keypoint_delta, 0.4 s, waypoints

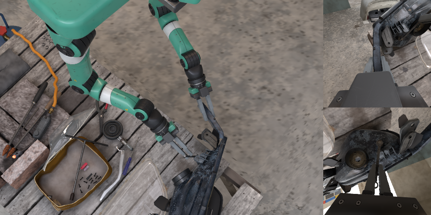R 110 1566 471, 66 55 -51, 75 -41 52, 8. L 202 1613 643, 33 65 -68, -89 -3 -46, 22. Base. Camera 2559, 1 92 39, 100 -1 0

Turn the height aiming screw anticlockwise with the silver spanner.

R504499502507496504495502497 L500500499510501506493499497 B500500500
